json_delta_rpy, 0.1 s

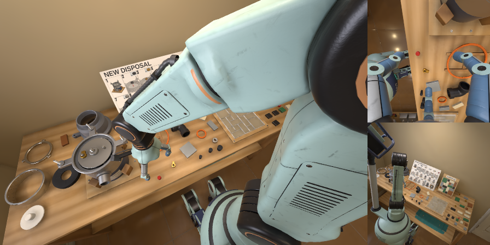R 250 216 123, -1 5 -100, 86 -51 -3, 109, tips 0 -62 147, 54 31 146, -54 31 147. Base. Camera 42 180 637, 50 -23 -83, -42 -91 0

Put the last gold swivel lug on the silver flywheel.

{"arm": {"position": {"x": 9.6, "y": -7.6, "z": -19.2}, "rotation": {"roll": -0.6, "pitch": -0.3, "yaw": -0.7}, "grip": 0.77}}
